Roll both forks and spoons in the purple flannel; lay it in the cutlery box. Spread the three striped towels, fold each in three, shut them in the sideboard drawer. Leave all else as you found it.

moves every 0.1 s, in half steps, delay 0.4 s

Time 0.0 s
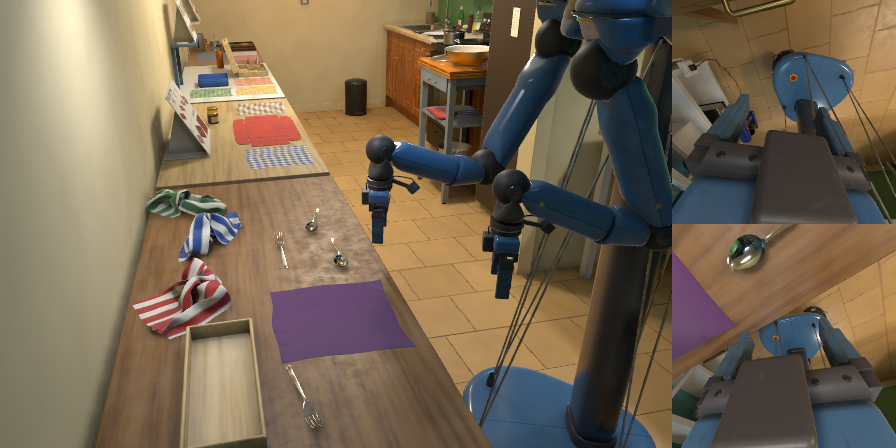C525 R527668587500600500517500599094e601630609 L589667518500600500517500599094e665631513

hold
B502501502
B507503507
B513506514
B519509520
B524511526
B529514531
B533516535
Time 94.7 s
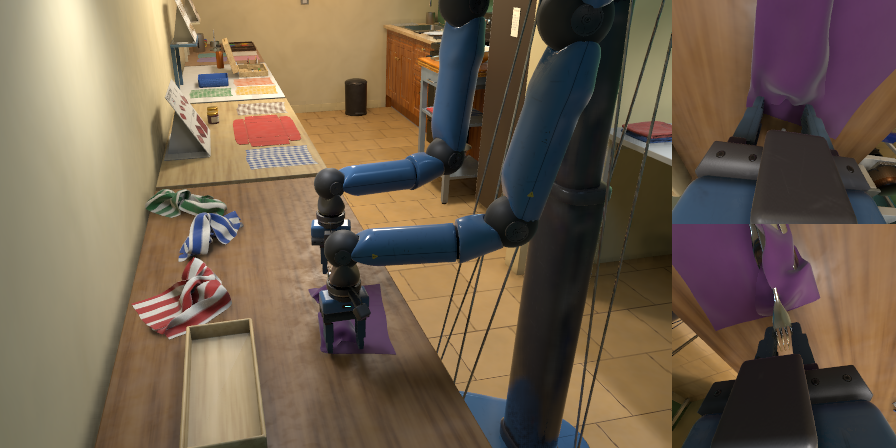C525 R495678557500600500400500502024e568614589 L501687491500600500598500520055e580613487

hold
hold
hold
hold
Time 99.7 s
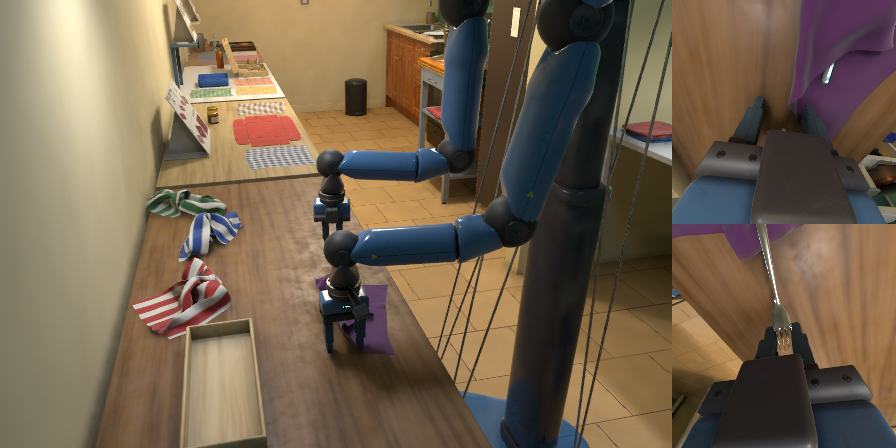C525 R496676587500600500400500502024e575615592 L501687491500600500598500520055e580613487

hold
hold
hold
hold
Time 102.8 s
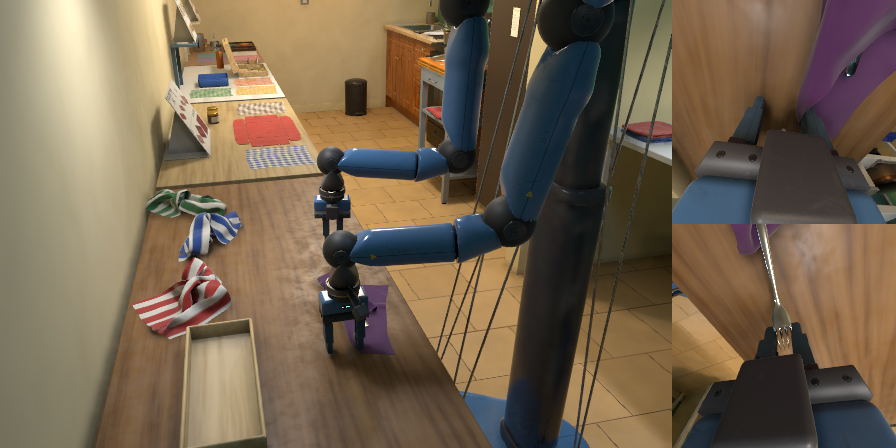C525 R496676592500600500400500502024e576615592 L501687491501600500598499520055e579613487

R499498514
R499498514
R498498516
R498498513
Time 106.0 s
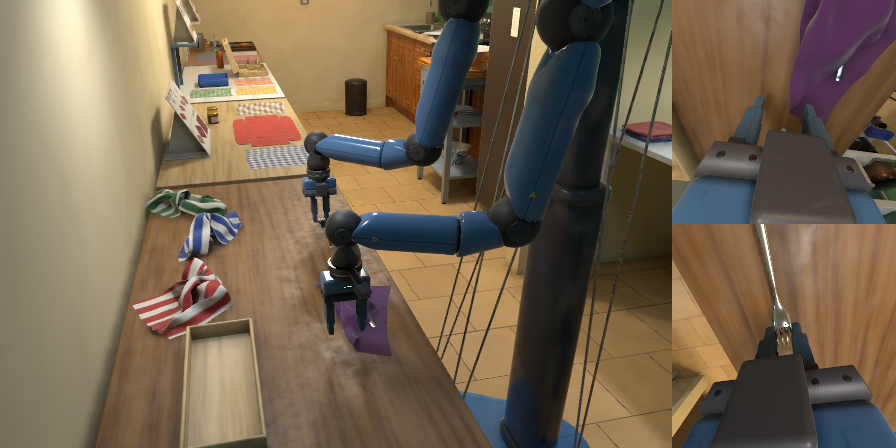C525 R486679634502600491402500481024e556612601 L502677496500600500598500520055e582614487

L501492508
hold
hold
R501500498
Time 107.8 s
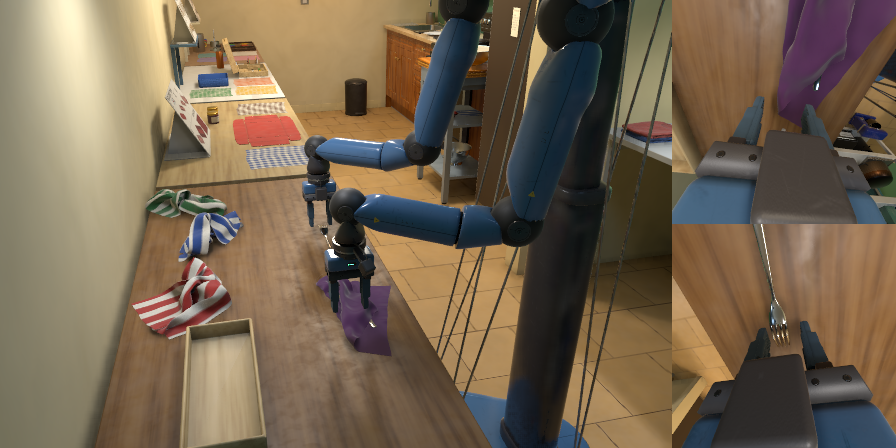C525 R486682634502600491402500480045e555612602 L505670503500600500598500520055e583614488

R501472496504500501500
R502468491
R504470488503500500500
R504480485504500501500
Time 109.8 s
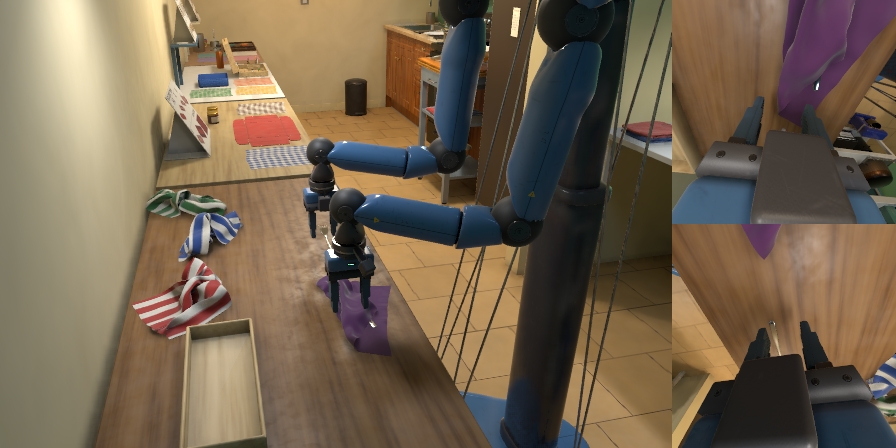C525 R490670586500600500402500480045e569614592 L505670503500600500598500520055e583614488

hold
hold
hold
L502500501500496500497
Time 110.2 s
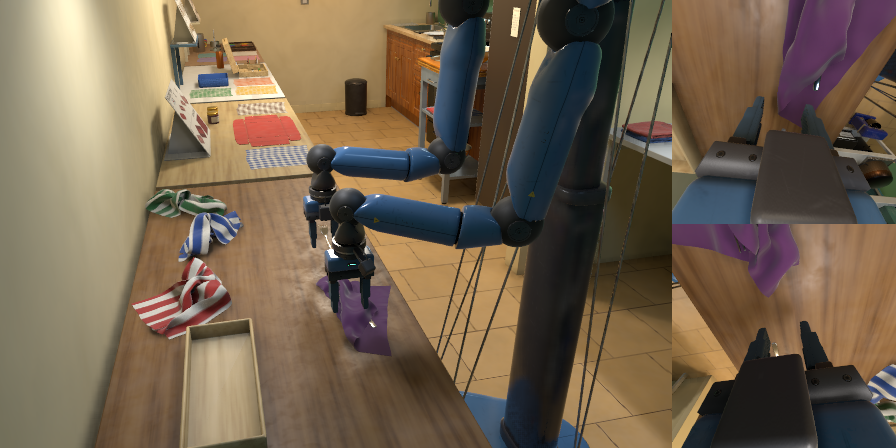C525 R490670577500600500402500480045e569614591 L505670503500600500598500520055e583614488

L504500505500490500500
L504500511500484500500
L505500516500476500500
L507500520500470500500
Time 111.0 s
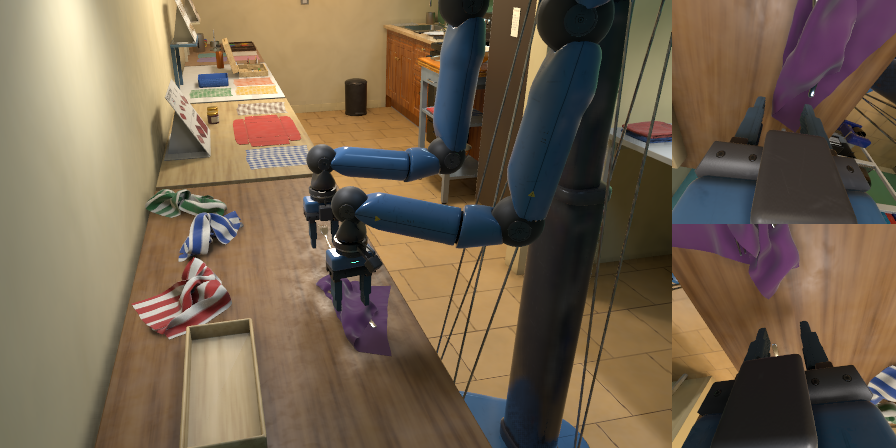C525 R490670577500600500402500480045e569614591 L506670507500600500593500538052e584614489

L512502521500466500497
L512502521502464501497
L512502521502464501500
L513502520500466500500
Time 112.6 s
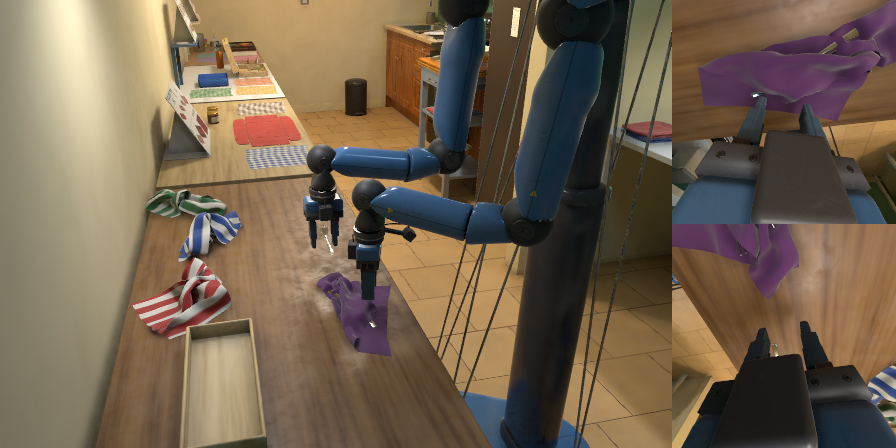C525 R490670577500600500402500480045e569614591 L517673524500600499511501599049e588614489

L502520501501484498500
L500522500
L500524500
L500524500
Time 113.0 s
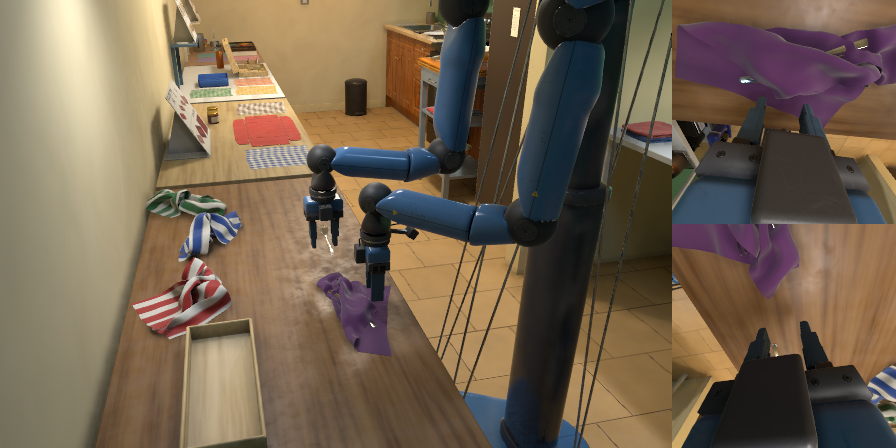C525 R490670577500600500402500480045e569614591 L520677527500600500485500599049e590614489

L503522500
L502516501
L500510500
hold
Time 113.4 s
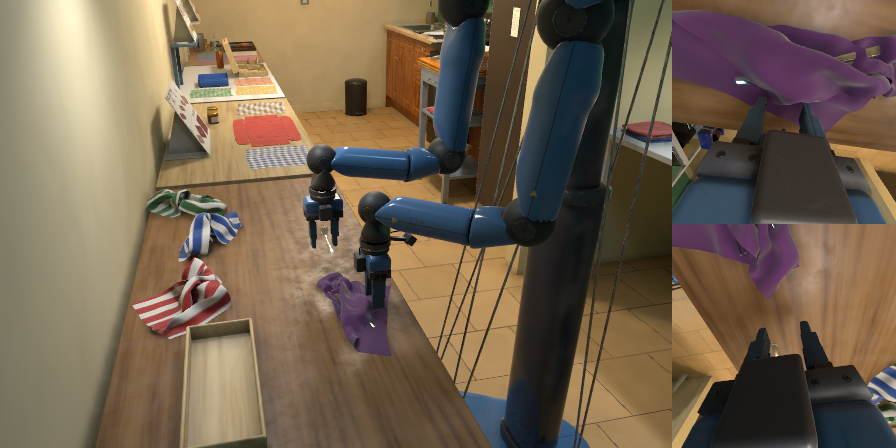C525 R490670577500600500402500480045e569614591 L520682527501600500480500598049e589614489

hold
L500500500
hold
L500500500500500500496
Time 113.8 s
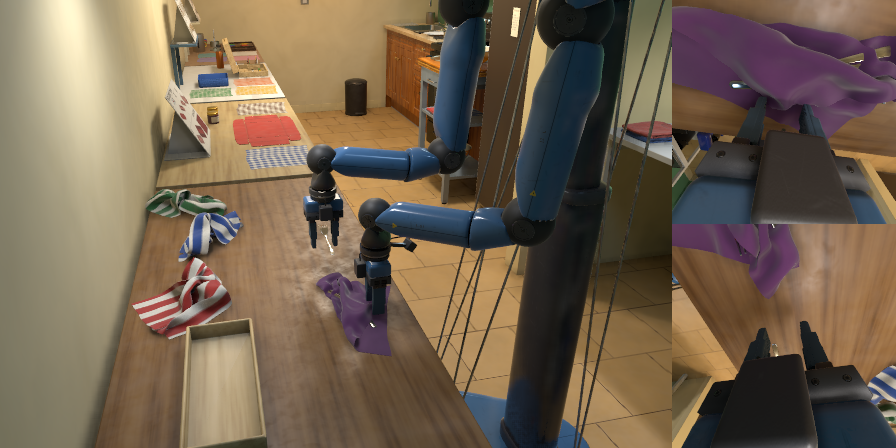C525 R490670577500600500402500480045e569614591 L520686527501600500480500598049e589614490

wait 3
L500500500500500500496
hold
L500498500499500502496
hold
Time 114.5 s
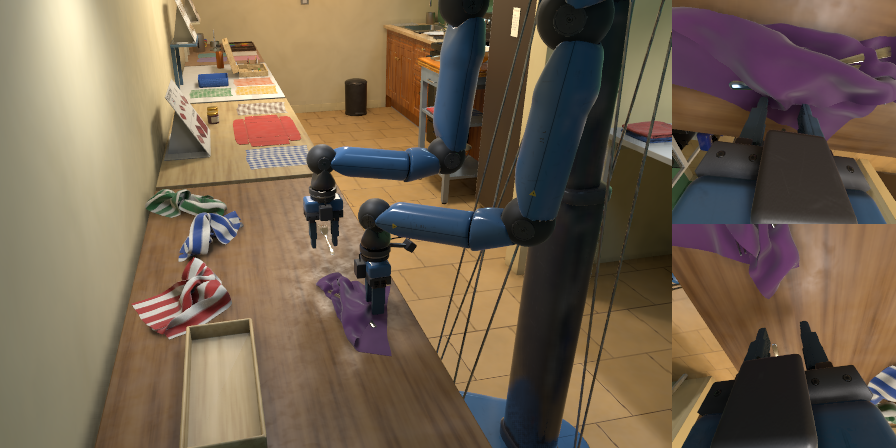C525 R490670577500600500402500480045e569614591 L520686527500600500481500598045e589614490

L503500500500500500496
hold
L500500500500500500496
hold
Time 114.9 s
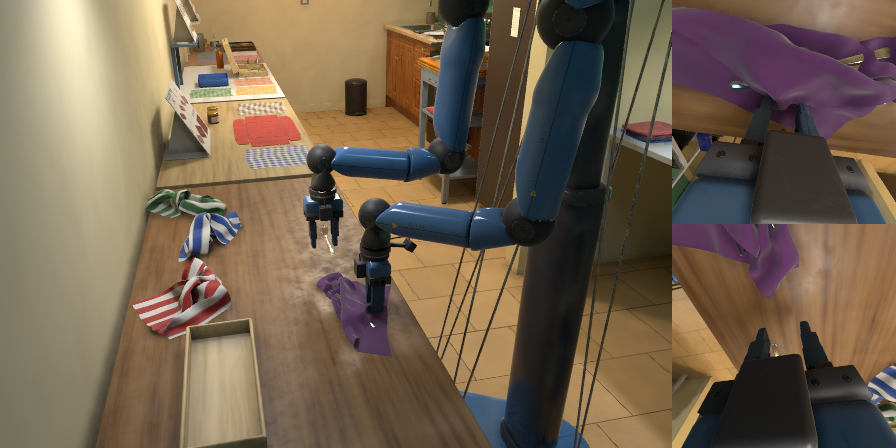C525 R490670577500600500402500480045e569614591 L520686527500600500480500598037e589614490

L500500500500500500496
hold
L500500500500500500496
hold
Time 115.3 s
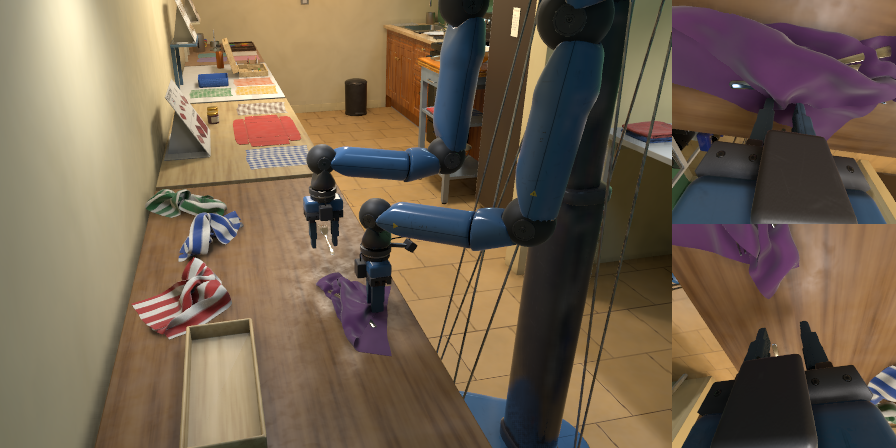C525 R490670577500600500402500480045e569614591 L520686527500600500480500598029e589614489

L500500500500500500496
hold
L500498500500500500496
hold
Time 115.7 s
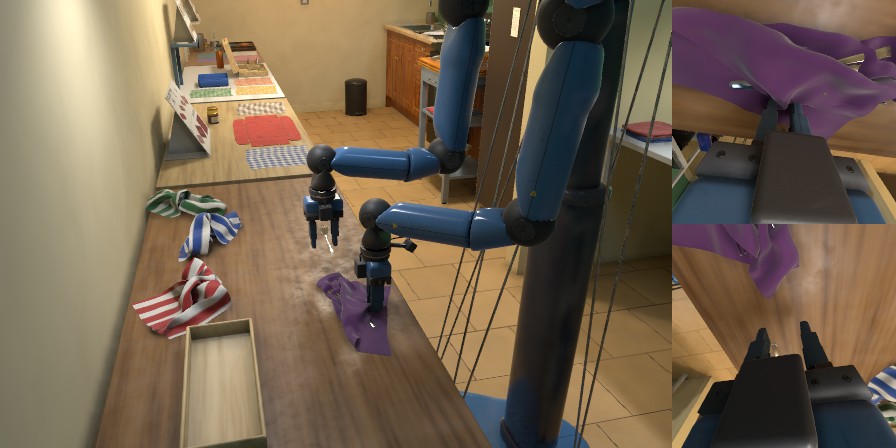C525 R490670577500600500402500480045e569614591 L520686527500600500480500598021e589614489

L500500500500500500496
hold
L500500500500500500497
hold
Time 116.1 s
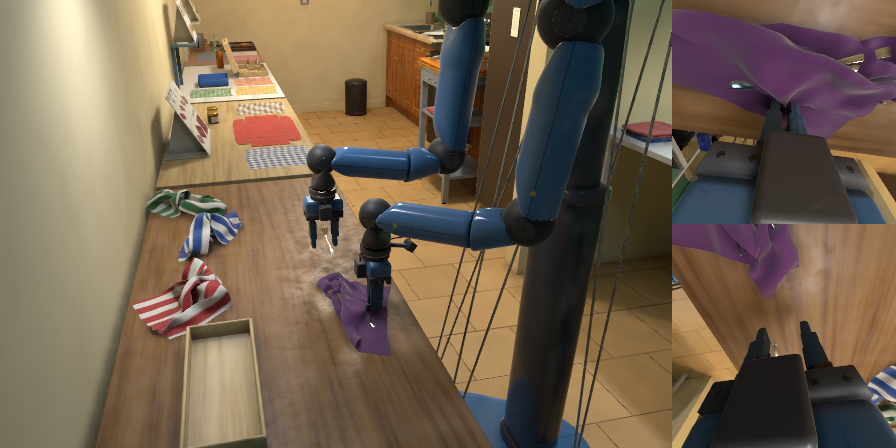C525 R490670577500600500402500480045e569614591 L520686527500600500480500598013e589614489

L500500500500500500497
hold
hold
L501500498500500500505
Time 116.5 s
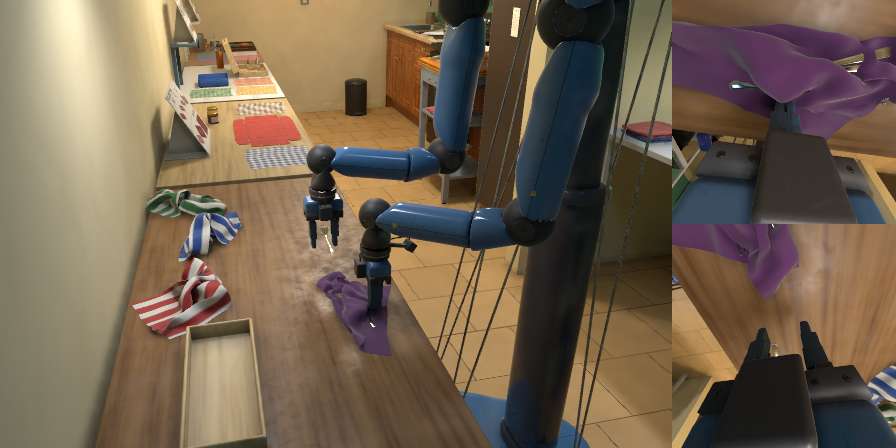C525 R490670577500600500402500480045e569614591 L520686527500600500480500598002e589614489

hold
L500500500
hold
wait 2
L500494500
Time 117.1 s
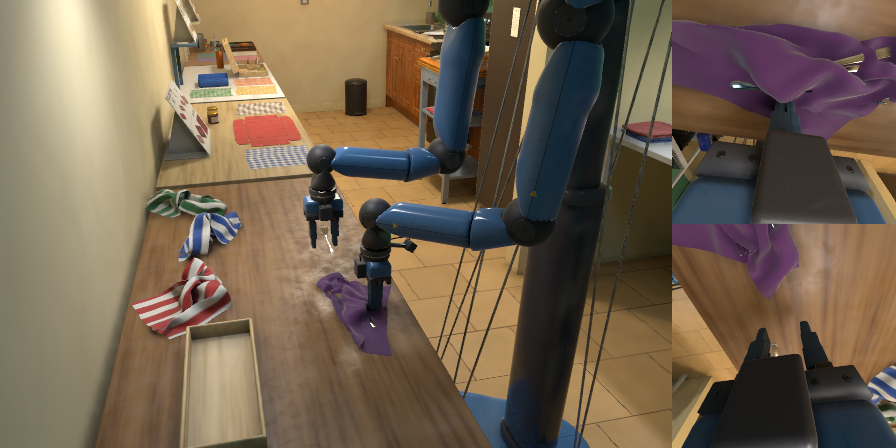C525 R490670577500600500402500480045e569614591 L520686527500600500480500598002e589614489

L497488498
L495480494
L490472493
L486466489
L482464487
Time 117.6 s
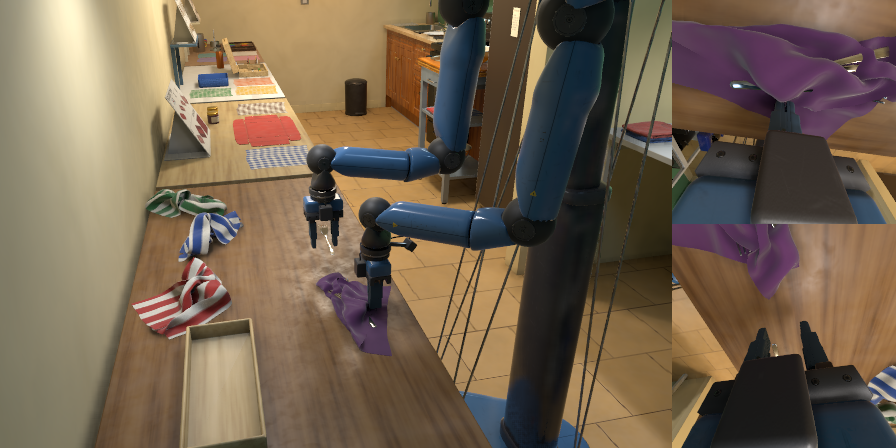C525 R490670577500600500402500480045e569614591 L520685527500600500481500598002e589614489

L481470486
L476476485500500497500
L474478485501500496500
L469480484501500496500
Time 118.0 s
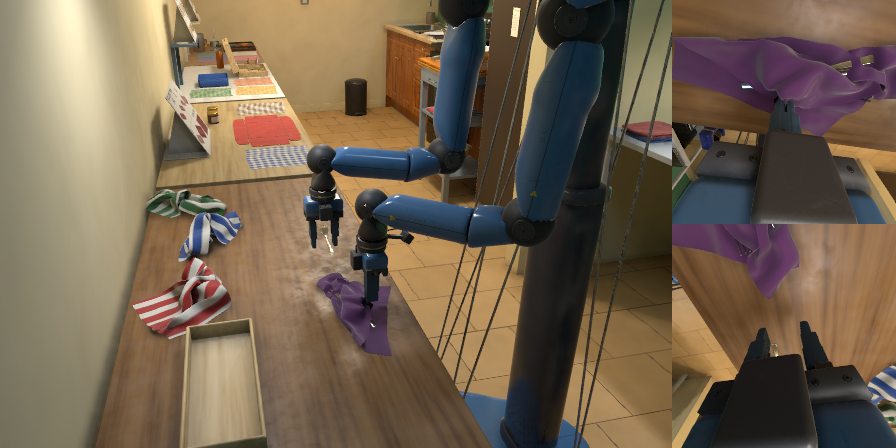C525 R490670577500600500402500480045e569614591 L517677525500600500481500598002e588614489

L466482482502500494500
L464484481500500493500
L464488481499500494500
L463492482501500496500
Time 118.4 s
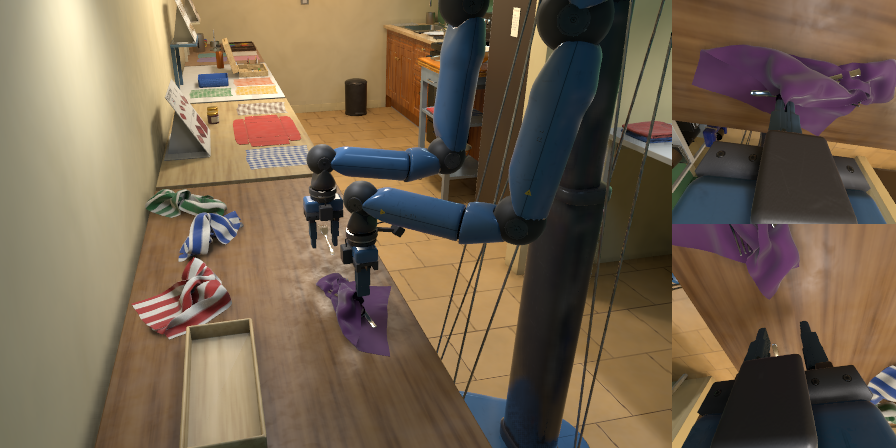C525 R490670577500600500402500480045e569614591 L511672521502600501481500598002e583614491

L465496484502500494500
L466500485502500491500
L465506486502500491500
L464512485500500493500
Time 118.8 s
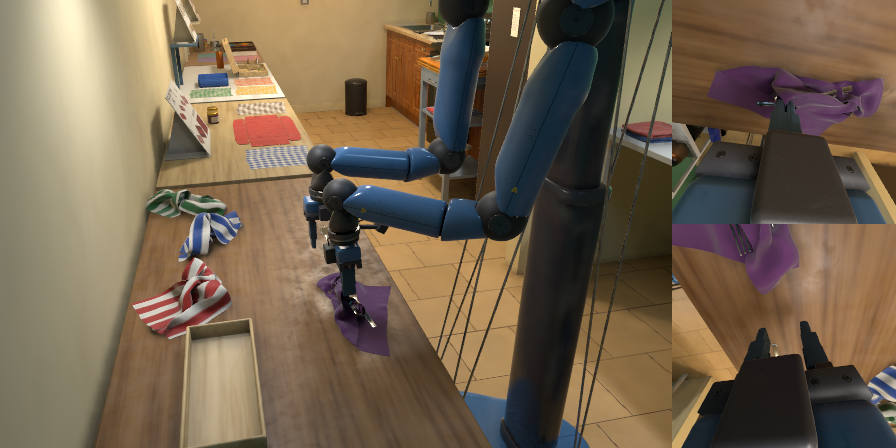C525 R490670577500600500402500480045e569614591 L503670517507600501481500598002e575612493

L465518486500500493500
L466520485502500491500
L470520487503500492500
L470522490502500494500
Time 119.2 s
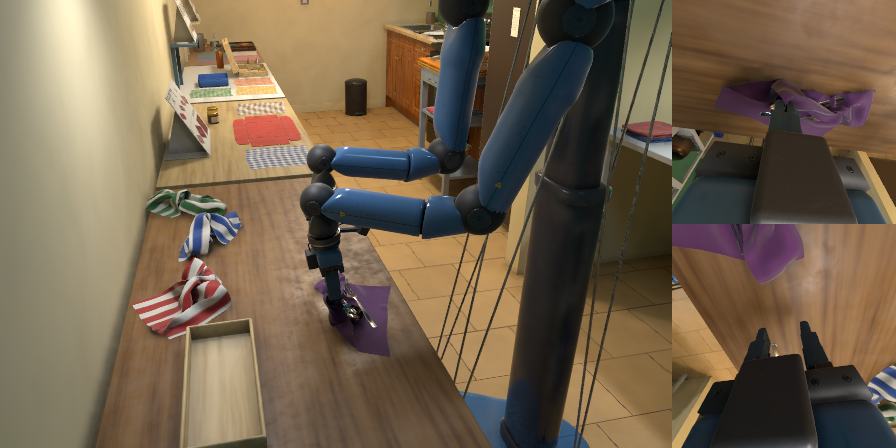C525 R490670577500600500402500480045e569614591 L496671514513599503481500598002e567610493

L474526491501500496500
L477528490501500496500
L480528493501498496500
L484526495501500496500
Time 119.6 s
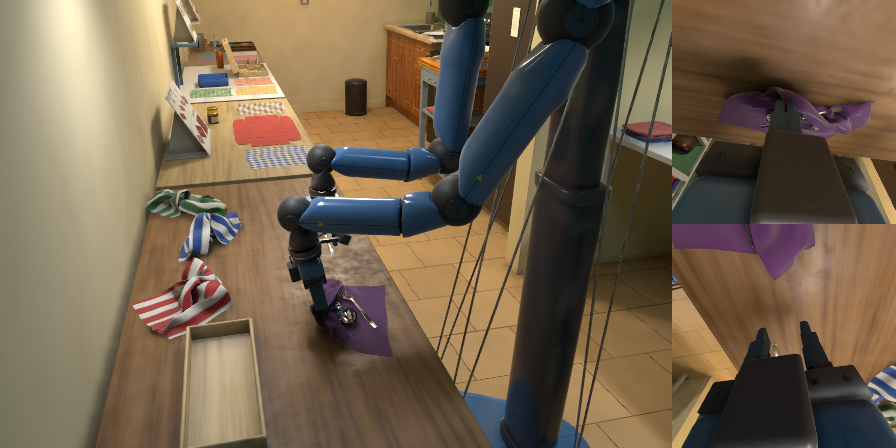C525 R490670577500600500402500480045e569614591 L488676512520598504481500598002e555605494

L490520497
L494510498500500500500
L498504499
hold
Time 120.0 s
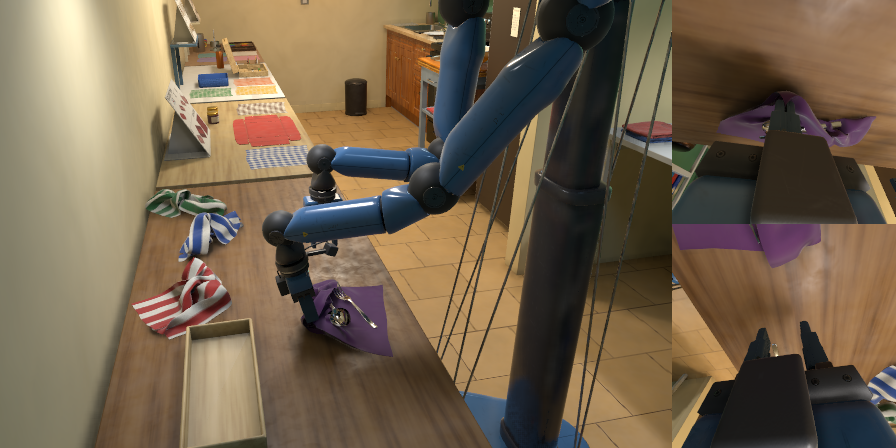C525 R490670577500600500402500480045e569614591 L484682510524597505480500598002e545599495

hold
hold
L500500500501500498538
hold
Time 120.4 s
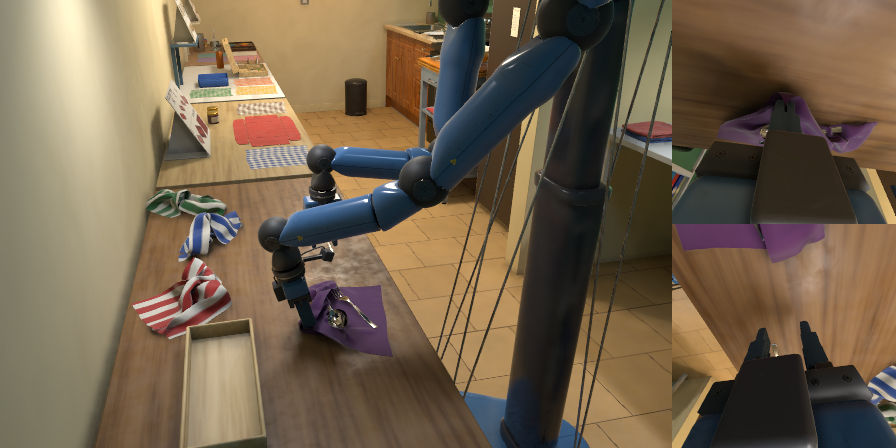C525 R490670577500600500402500480045e569614591 L482684510525597505481500598002e540596495

hold
hold
hold
hold
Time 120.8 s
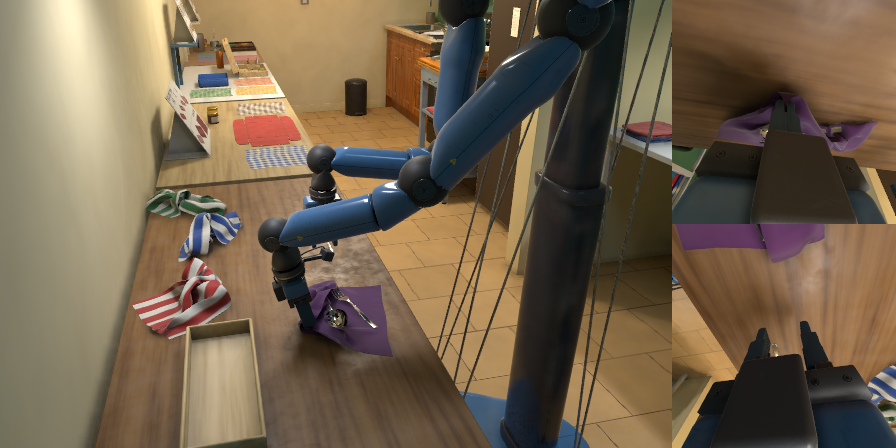C525 R490670577500600500402500480045e569614591 L482684510525597505481500598002e540596495

hold
hold
hold
hold
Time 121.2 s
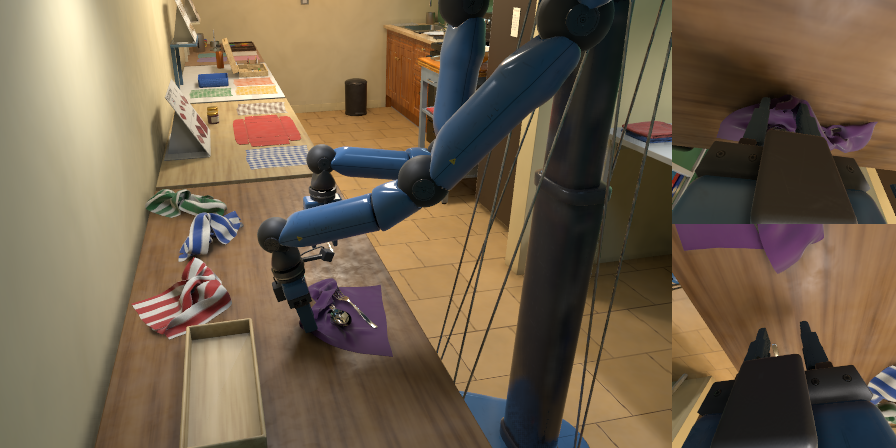C525 R490670577500600500402500480045e569614591 L482684510526597505481500598040e540595495

R501500498 L500494497499502502520
R501500496 L498486496499506504500
R502500491 L495474494502512507500
R502502487 L494464491503520510500
R502504484 L494468491502526511500
R502504481 L496478495503530510500
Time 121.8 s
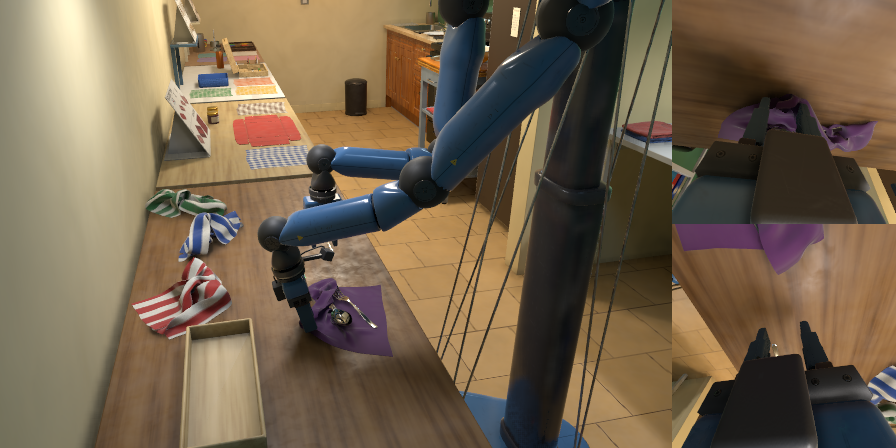C525 R490670576500600500402500480045e569614591 L482683509524597504483500598040e542597495

R502504481 L500486497504534508500
R502504481 L501492498502536507500
R502502481 L504496501501536506500
R503502482 L506496502502536504500
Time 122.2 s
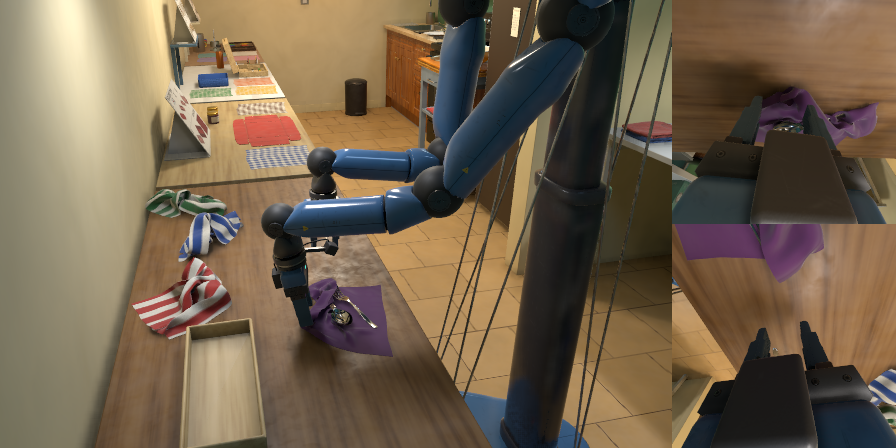C525 R490671573500600500402500480045e569614591 L481677508518598503499497600060e547600494

R504504481 L510496503502538504500
R503504480 L512496504502538507500
R502504481 L515496504502536507500
R503504482 L518496503502536504500
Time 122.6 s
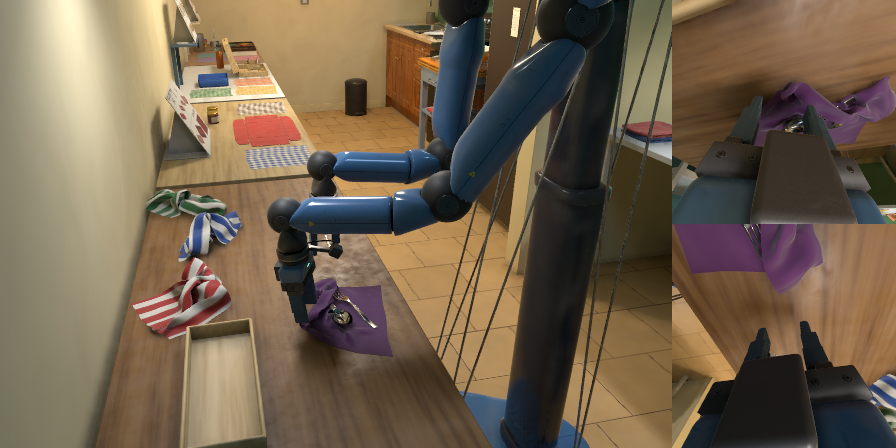C525 R491672569500600500402500480045e568614590 L481675507513599501526496596060e551603494

R503504482 L518498506502536504500
R502504481 L520498507502536504500
R502504481 L524498508502538504500
R504504481 L526498509502538507500
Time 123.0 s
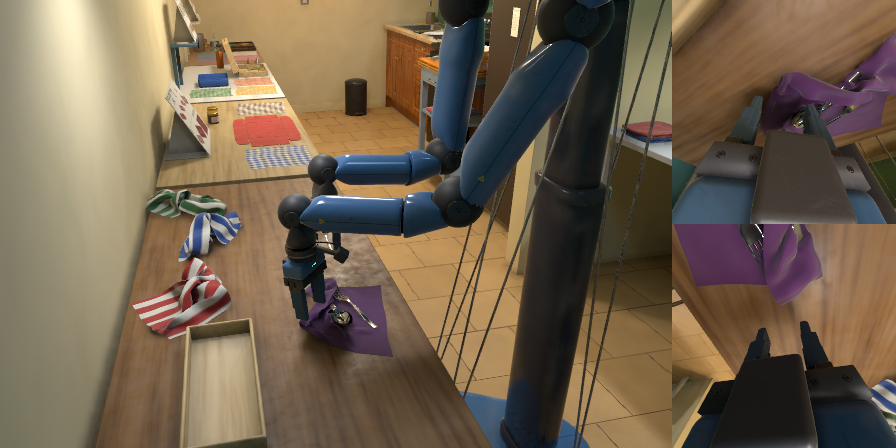C525 R491673565500600500402500480045e567614590 L484674508509600499553496585060e556606494

R503504480 L528500509502536507500
R502502481 L531500508502536504500
R502502484 L530500510502532504500
R501504486 L527500510502528504500
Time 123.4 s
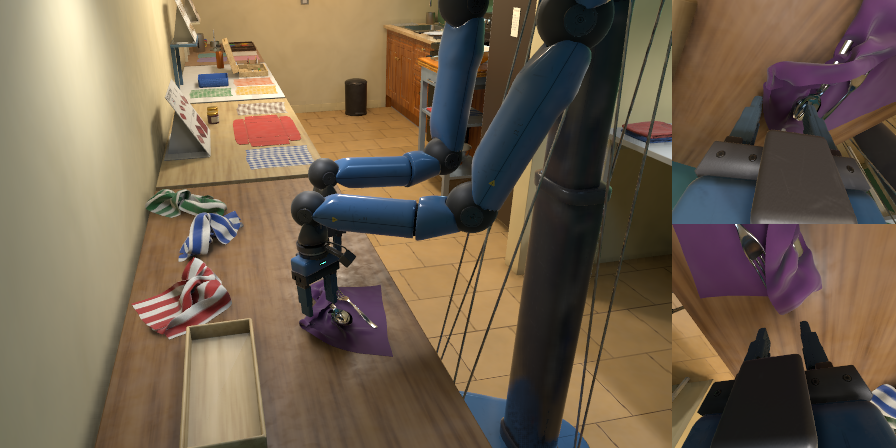C525 R492674560500600500402500480045e566614589 L490674510504600499578497563060e565609493

R500502490 L520500507500520503500
R502500494 L514500505502512501500
hold
R500500500
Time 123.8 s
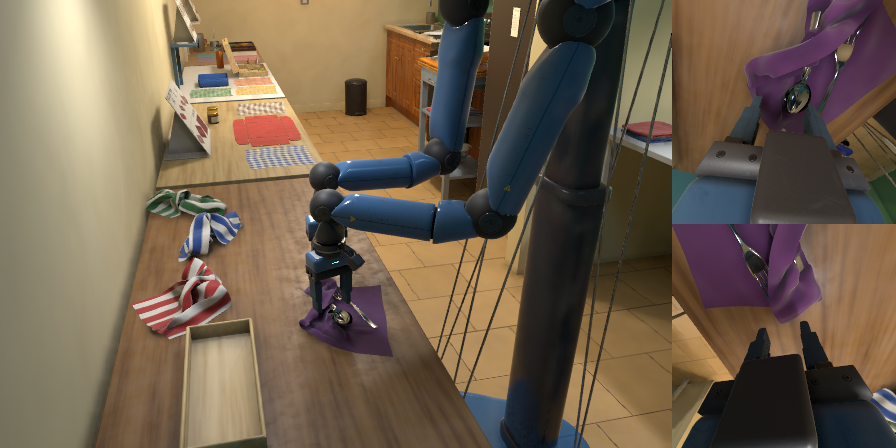C525 R492675556500600500402500480045e565614588 L496674512500600500591500541060e573612492

hold
hold
R497504500 L504504501500498500500
R494510501 L506510502500496500500
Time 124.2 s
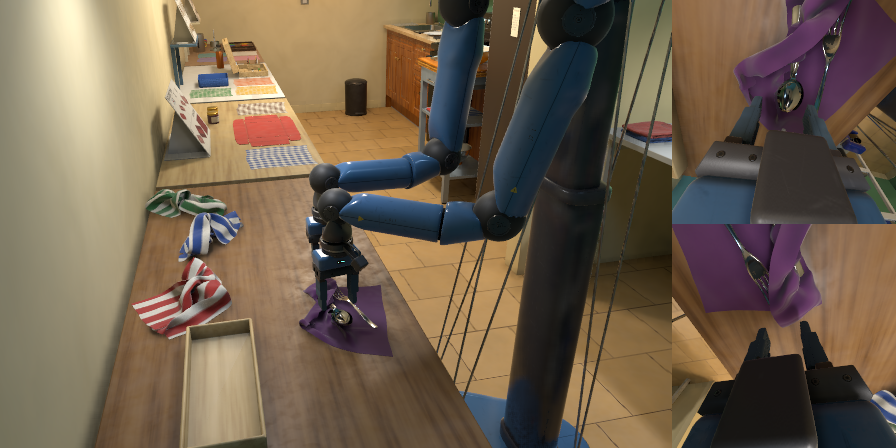C525 R492675556500600500402500480045e565614588 L498674513500600500593500536060e575612492

R492518501 L510516503500494500500
R489524502 L512522504500492500500
R492524501 L508524503500492500500
R497522500 L503524500
R500522500 L500522500500498500500
